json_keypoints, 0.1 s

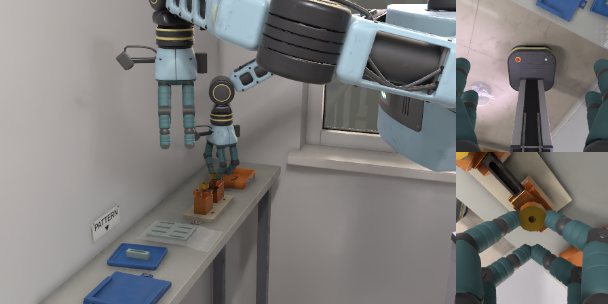R 374 -553 87, 0 1 -100, 42 -91 0, 18, tips 18 -17 130, 19 17 131, -19 5 126, -19 -6 127. L 485 1 360, 0 0 -100, 0 -100 0, 112, tips 19 66 131, 19 -66 131, -19 -66 131, -19 66 131. Base. Camera 478 938 618, -8 -95 -30, -100 8 1
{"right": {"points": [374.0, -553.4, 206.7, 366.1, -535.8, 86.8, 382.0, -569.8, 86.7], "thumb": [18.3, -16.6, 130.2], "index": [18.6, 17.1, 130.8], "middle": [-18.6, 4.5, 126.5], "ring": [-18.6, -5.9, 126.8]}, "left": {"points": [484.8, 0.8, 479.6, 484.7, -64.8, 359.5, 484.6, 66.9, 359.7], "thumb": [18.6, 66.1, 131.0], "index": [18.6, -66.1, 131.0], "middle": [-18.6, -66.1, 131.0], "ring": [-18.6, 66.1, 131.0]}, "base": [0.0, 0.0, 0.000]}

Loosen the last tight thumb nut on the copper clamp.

{"right": {"points": [383.7, -562.4, 207.5, 373.3, -556.9, 87.5, 394.1, -566.2, 87.4], "thumb": [18.4, 3.4, 120.8], "index": [18.6, -13.2, 114.4], "middle": [-18.6, -13.7, 115.3], "ring": [-18.6, 12.7, 115.5]}, "left": {"points": [485.0, 1.3, 479.5, 484.8, -64.5, 359.5, 484.7, 67.2, 359.6]}, "base": [-0.1, 0.2, 0.000]}
